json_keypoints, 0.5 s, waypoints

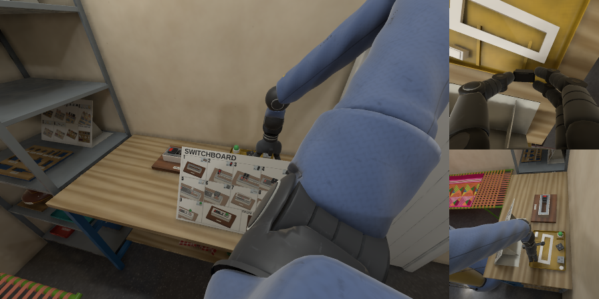R 266 -704 78, 1 0 -100, -86 -51 -1, 38, tips 0 -31 176, 15 29 178, -15 29 178. Head -58 36. Camera 97 -82 648, 44 -68 -59, -84 -54 0
{"arm": {"points": [265.4, -704.6, 198.1, 291.0, -689.6, 78.3, 241.5, -718.9, 77.9], "thumb": [0.0, -31.0, 176.1], "index": [15.2, 29.3, 177.7], "middle": [-15.2, 28.9, 177.6]}, "head": [-1.004, 0.625]}

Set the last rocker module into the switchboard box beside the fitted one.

{"arm": {"points": [406.8, -669.7, 214.4, 429.6, -671.3, 94.7, 387.4, -668.3, 94.1], "thumb": [0.0, -17.9, 172.2], "index": [15.2, 19.4, 174.9], "middle": [-15.2, 19.0, 174.7]}, "head": [-1.002, 0.625]}
